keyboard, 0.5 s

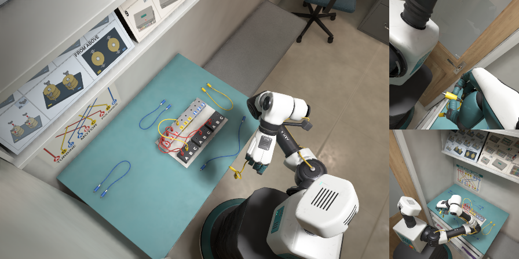R 262 900 276, 0 99 -14, -33 -13 -93, 2, tips 18 33 107, 19 57 109, 7 44 67, -10 42 59, -22 41 54. Base. Camera 1272, 5 91 41, 100 -5 0

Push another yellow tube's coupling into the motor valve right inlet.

> r53 x2
